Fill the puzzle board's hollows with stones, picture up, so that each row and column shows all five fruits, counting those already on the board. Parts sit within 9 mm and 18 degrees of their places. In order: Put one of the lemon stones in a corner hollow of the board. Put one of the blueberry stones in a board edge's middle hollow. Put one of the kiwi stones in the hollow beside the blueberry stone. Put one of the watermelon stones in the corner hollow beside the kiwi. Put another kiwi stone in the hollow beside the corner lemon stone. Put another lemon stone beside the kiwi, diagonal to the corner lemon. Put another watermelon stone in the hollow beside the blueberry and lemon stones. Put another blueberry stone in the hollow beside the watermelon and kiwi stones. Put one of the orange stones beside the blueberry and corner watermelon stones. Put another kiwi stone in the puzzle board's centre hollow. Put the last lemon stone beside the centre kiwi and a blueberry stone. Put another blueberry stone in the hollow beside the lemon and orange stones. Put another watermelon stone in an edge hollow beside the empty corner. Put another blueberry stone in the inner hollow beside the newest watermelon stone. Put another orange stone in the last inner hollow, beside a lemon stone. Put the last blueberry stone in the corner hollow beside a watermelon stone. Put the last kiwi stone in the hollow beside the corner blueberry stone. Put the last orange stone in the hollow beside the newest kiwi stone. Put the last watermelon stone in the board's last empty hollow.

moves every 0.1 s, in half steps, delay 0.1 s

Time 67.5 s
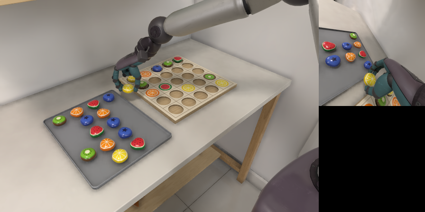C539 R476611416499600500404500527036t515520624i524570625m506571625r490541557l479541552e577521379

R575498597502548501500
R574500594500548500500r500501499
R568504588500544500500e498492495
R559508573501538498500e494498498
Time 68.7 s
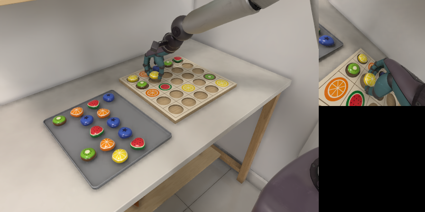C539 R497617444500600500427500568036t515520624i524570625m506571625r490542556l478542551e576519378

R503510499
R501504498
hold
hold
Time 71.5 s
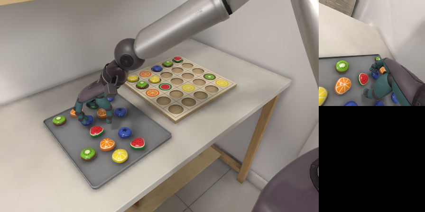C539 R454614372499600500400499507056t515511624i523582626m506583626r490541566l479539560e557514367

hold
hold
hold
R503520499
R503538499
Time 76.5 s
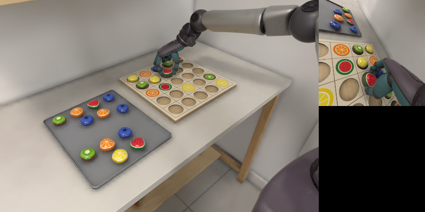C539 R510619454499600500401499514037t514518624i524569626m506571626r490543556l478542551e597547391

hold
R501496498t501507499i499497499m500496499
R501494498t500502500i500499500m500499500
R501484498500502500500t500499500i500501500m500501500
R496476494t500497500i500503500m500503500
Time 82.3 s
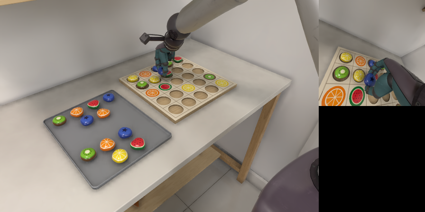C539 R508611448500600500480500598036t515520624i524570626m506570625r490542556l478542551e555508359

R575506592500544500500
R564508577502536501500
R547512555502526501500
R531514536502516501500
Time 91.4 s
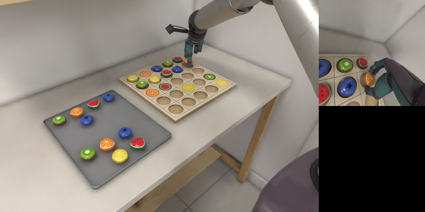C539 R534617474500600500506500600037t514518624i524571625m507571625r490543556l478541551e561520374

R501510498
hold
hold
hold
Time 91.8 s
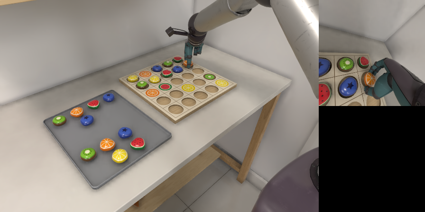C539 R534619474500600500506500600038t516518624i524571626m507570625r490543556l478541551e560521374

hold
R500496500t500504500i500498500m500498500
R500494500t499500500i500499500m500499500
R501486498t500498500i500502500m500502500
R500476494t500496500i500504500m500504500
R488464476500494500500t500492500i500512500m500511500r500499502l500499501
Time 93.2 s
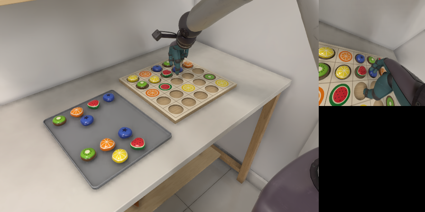C539 R514610444500600501480499598056t515511624i524583625m507582625r490540564l479539558e556504356

R422500376500470500500r500500502
R422498376500470500500l500500501
R422498376498470499500
R423498375498470499500
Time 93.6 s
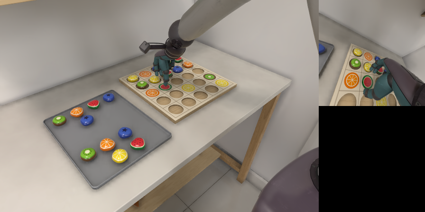C539 R501610424499600501464499593056t515511624i524583625m507582625r490540566l479539559e552499345

R423498375498472499500
R423500375500470500500
R420500376500470500500
R422500376500470500500
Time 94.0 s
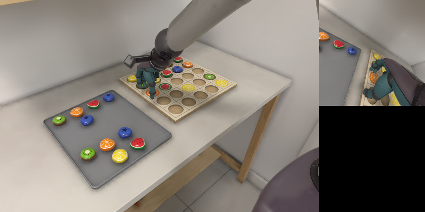C539 R488611404500600501449499586056t515511624i524583625m507582625r490540566l479539559e547496335

R422498376499470502500
R423498375499470502500
R423498375499470502500
R422498376500470500500e484500459
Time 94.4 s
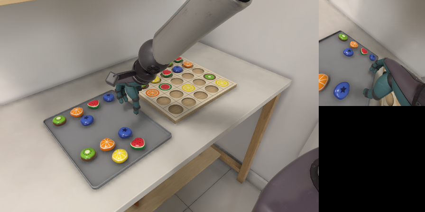C539 R477611386499600501437499578056t515511624i524583625m507582625r490540566l479539559e545496328

R422498376500470500500
R422500376500472500500
R424504377500472500500
R431510386500474500500
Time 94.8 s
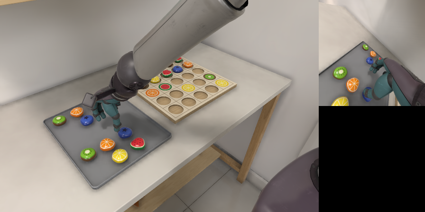C539 R464611366499600501425499566056t515511624i524583625m507582625r490540566l479539559e542496321

R440516403500476500500
R457518429499482502500
R475520455
R489514478499494502500
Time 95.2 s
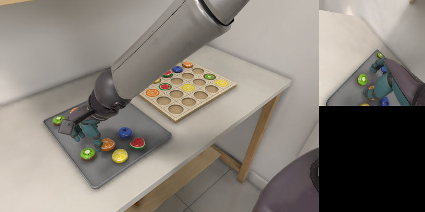C539 R454614350499600501417499556056t515511624i524583625m507582625r490540566l479539559e536499315

hold
hold
R501498498500500500500
hold
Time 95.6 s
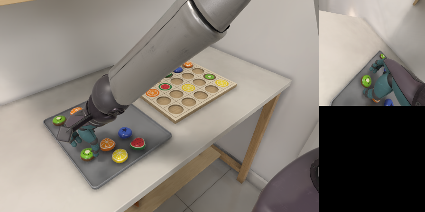C539 R453615349499600501416499555056t515511624i524583625m507582625r490540566l479539559e535500314

hold
hold
R504518501
R503536503
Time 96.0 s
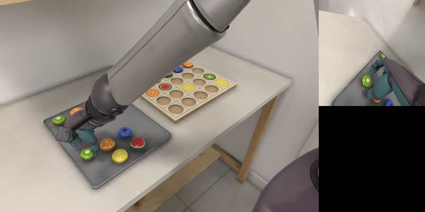C539 R453615349499600501416499555056t515511624i524583625m507582625r490540566l479539559e535500314

R503544503
R501538503
hold
R503510499
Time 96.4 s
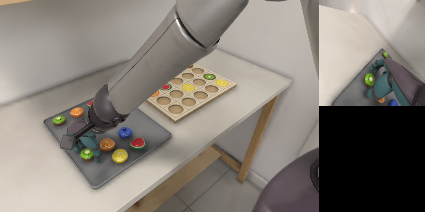C539 R453621350499600501416499555056t515511624i524583625m507582625r490540566l479539559e531503312

hold
hold
hold
Rt500512500i500488500m500488500
hold
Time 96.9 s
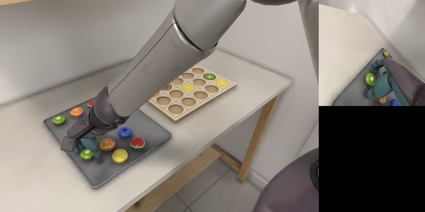C539 R453622349499600500416499555052t515513625i524580625m507579625r490540566l479539559e530504312

R502500501500500500500t500512500i500489500m500490500
Rt500499500m500502500
Rt500503499i499500500m500498499
Rt501508498i499499499m499496498r500501498l500501498
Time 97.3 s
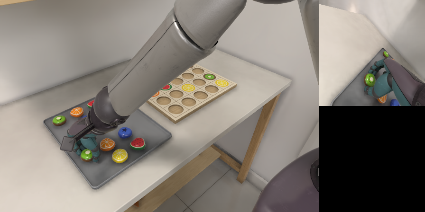C539 R453622349500600500416500555040t515517625i524571625m507573625r490540566l479539559e530504312

Rt501513498i499497499m499494498r500500497l501500497
Rt501511498r500500497l501501497
R502492501t500512498i500495499m500494499r500500497l501501497
R502482501t500511498r500500497
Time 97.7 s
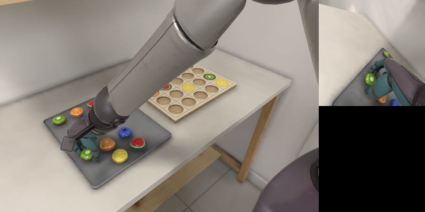C539 R453622350500600500416500555037t515520624i524571625m506572625r490540562l479540556e530504312

R509462510500504500500r500500497l500500498
R522442526500508500500r500500497l500500498
R543438554500518500500
R564446584499528502500r500501498l500501498
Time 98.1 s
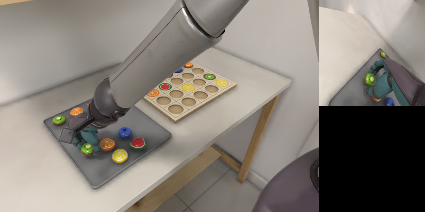C539 R455615353500600500419500558037t515520624i524571625m506572625r490540559l479540553e536499315

R579464605500534500500
R589480617500538500500
R591490623500540500500m500493498r499501499l500501499
R593494623500540500500
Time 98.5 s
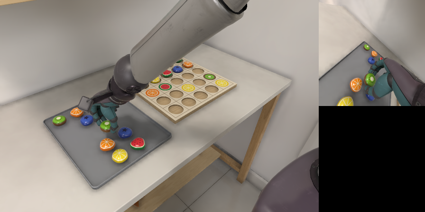C539 R467611368500600500430500571037t515520624i524571625m506572625r490541557l479541552e541496318

R592496625500540500500e514500536
R593498623500540500500r500501499e512502541
R593500623500540500500e510506545
R591498623500542500500e507508546
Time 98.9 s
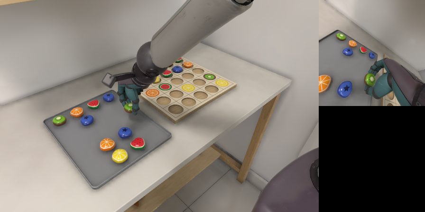C539 R483611391499600500450500587037t515520624i524571625m506572625r490542556l478542551e544496325

R591498623500540500500e507510548
R591498623502540501500e505514552
R593498623502540501500
R591498623501540498500
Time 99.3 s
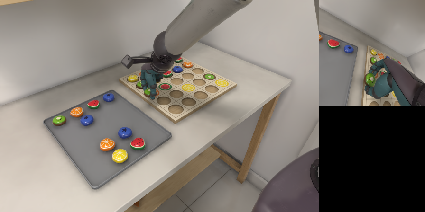C539 R497611411499600500471500596037t515520624i524571625m506572625r490542556l478542551e545497333

R591498623500540500500
R590502620500540500500
R585504611500538500500
R575508599500532500500
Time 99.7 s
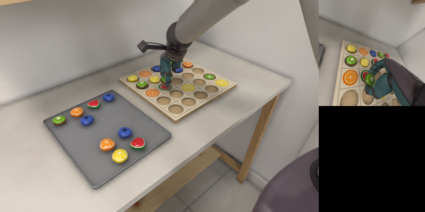C539 R510611429499600500490500600037t515520624i524571625m506572625r490542556l478542551e547500341

R558510575500524500500
R540512550503516499500
R523516529503510499500
R512522513
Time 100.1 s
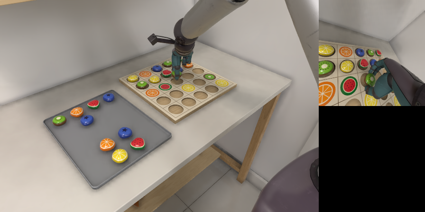C539 R519613441500600500504500600037t515520624i524571625m506572625r490542556l478542551e547505350

R505524504
R502524501
R501522498
R501516498t499510498
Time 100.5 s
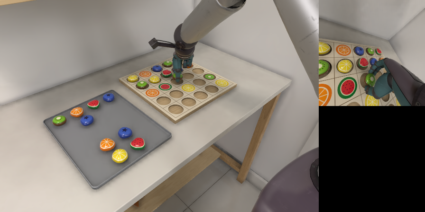C539 R520617442500600501505499600037t515520624i524571625m506572625r490542556l478542551e544508351

R501510498
hold
hold
hold
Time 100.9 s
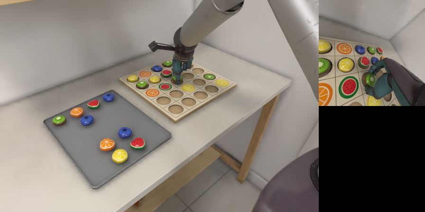C539 R520619442500600501505499600037t514519624i524570625m506572625r490542556l478542551e543509351

hold
Rt501505500i500498500m500497499
R502494501t501500500i500500501m500499500
R502486501t500498500i500502500m500502500
R501476496499498502500t499496500i500504500m500504500
R493466480499490502500t500492500i500510500m500510500r500499502l500499501
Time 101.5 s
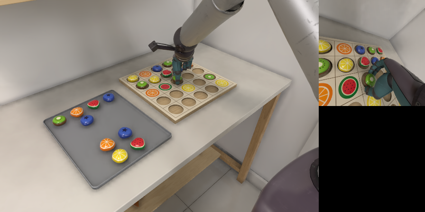C539 R520618442500600501505499600040t514517624i524572625m506573625r490542556l478542551e544508351

R484462459500480500500t501494500r500497503l501497503
R471464437500468500500t501497500i500506500r500499506l500499504
R465472421500460500500r500499504l500499503
R462482412500454500500r500500503l500501504
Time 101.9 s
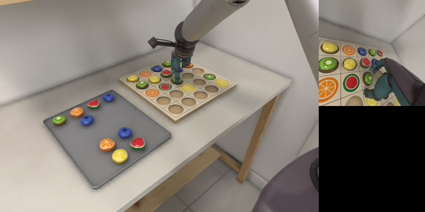C539 R517612435500600501494499600056t514511624i524581625m506582625r490540561l478540554e549501346

R459488408500450500500r500500502
R458494406500450500500r500500502
R457496408500450500500r500500502l500500501
R460498406500450500500r500500502
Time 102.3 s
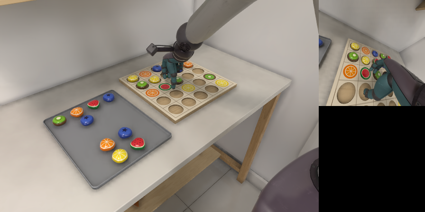C539 R511611423500600501470499595056t514511624i524582625m506582625r490540563l478541558e553497342

R459498408499450502500r500500502l500499501
R460498406499452502500
R459498408499452502500
R458498406500452500500l501500501
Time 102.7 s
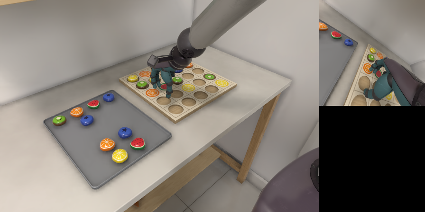C539 R504611408500600501445499584056t514511624i524582625m506582625r490540566l478540559e558493340

R457498408500450500500
R457498408500450500500
R457498408497450501500l500499500
R458500406497450501500
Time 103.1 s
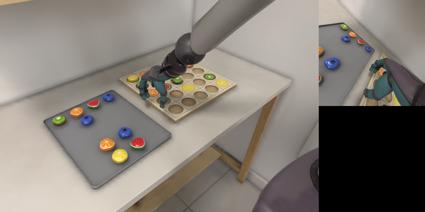C539 R495610391500600501422499563056t514511624i524582625m506582625r490540566l479540559e566491342

R460500406497452501500
R460500406500452500500
R459498408500452500500
R457500408500450500500
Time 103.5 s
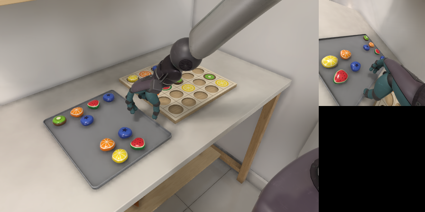C539 R488611376500600500408500539056t514511624i524582625m506582625r490540566l479539559e570493348

R457500408499450502500
R457502408499450502500e513542565
R459504408499452502500
R462510416500456500500
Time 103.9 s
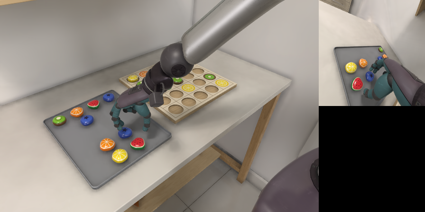C539 R481611361500600500401500512056t514511624i524582625m506582625r490540566l479539559e572499357

R469514427500462500500
R477518445500472500500
R486518464499482502500
R494514483499490502500
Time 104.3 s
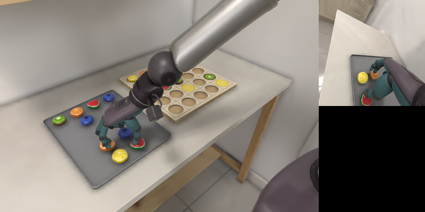C539 R476613350500600500400500493056t514511624i524582625m506582625r490540566l479539559e570504362

hold
R501502496
hold
hold
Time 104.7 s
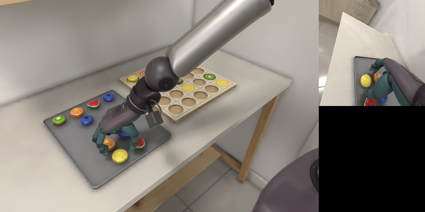C539 R475615348499600500401499488056t514511624i524582625m506582625r490540566l479539559e569506364

hold
R500518500
R500536500
R500544500
R500538500
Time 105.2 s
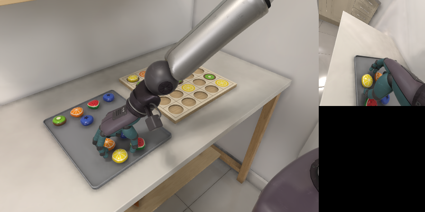C539 R475618348499600500401499488056t514511624i524582625m506582625r490540566l479539559e567506364

R502522501500500500500
R503510499
hold
hold
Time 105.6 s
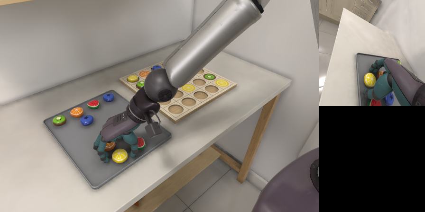C539 R475622348499600500401499488056t515511624i524582625m506582625r490540566l479539559e563507363

Rt500506500i500494500m500494500
Rt500512500i500488500m500488500
Ri500488500m500488500
Rt501510500i500494500m500495500
Rt501500500i499499500
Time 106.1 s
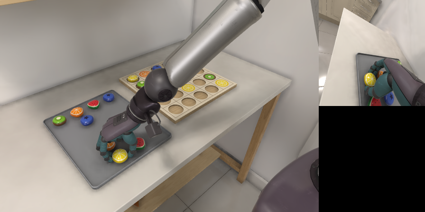C539 R475622348500600500401500488038t514518625i524571626m506572626r490540566l479539559e563507363

Rt501505499i499498499m500498499r500500499l500501499
Rt501509498i499495498m500496498r500500497l501500497
Rt501511498i499494499m500496498l501501497
R503498499t501512498i499494499m500495499r500500497
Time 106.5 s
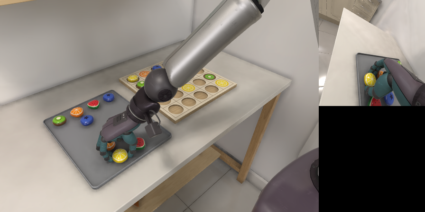C539 R475622348500600500401500488037t515519624i524570625m506571625r490540563l479539557e563507363

R502488501r500500497l501500498
R503476503i500494499r500500497l500500498
R510456517500508500500t501508499i500495499m500497499r500500497l500500498
R521442534500516500500r500500497l500500498
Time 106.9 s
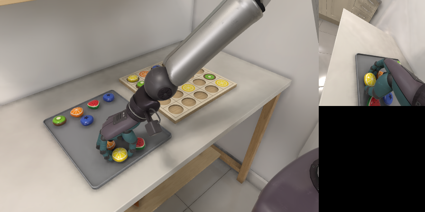C539 R475619349499600500401499489037t515519624i524570625m506571625r490540560l479540554e565506364

R536442560500530500500r500501497l500501498
R547454581500540500500t500510498m500496499l500501498
R556470598500548500500t500511498i499494499
R558484603500550500500t501512498m500495499r499501499l500501499
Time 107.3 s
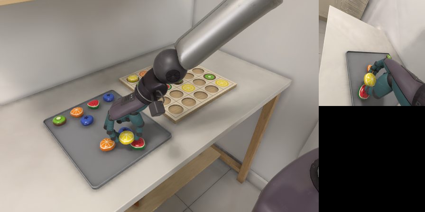C539 R481612360500600500400500508036t514519624i524570625m506571625r490541557l478541552e574499359

R560490604500550500500l500501499
R560494604500550500500r500501499
R560496604500550500500t501510499m500496499r500502499
R562498604500550500500t501508499i500496499m500497499
